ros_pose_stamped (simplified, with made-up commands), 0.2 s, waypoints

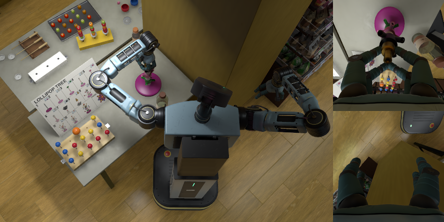R 276 -386 242, 0 0 -100, 0 100 0, 112, tips 19 -66 131, 19 66 131, -19 66 131, -19 -66 131. L 422 262 249, -9 11 -99, -66 -75 -2, 20, tips 19 18 130, 19 -19 131, -19 -5 126, -19 5 126. Base. Camera -493 187 1897, 37 -2 -93, 1 -100 3
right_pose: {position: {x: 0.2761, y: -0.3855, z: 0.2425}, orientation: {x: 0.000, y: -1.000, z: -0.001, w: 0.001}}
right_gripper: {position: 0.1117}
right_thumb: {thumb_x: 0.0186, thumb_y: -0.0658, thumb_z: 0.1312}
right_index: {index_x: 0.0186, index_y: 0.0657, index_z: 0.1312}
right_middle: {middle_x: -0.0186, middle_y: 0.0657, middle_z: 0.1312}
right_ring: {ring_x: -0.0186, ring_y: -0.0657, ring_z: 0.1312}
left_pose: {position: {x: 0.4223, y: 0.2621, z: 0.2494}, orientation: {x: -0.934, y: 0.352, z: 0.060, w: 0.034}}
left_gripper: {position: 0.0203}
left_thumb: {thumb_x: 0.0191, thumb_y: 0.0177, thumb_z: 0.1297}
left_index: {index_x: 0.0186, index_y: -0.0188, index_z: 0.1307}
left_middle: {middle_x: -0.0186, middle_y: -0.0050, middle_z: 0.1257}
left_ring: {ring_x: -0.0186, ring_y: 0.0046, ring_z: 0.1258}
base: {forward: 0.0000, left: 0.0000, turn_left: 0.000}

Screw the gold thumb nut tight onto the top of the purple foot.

right_pose: {position: {x: 0.2761, y: -0.3853, z: 0.2425}, orientation: {x: 0.000, y: -1.000, z: -0.001, w: 0.001}}
left_pose: {position: {x: 0.4313, y: 0.2678, z: 0.2480}, orientation: {x: -0.768, y: 0.636, z: 0.049, w: 0.054}}
left_gripper: {position: 0.0055}
left_thumb: {thumb_x: 0.0185, thumb_y: -0.0116, thumb_z: 0.1142}
left_index: {index_x: 0.0196, index_y: 0.0273, index_z: 0.0967}
left_middle: {middle_x: -0.0186, middle_y: 0.0236, middle_z: 0.1041}
left_ring: {ring_x: -0.0186, ring_y: -0.0232, ring_z: 0.1040}
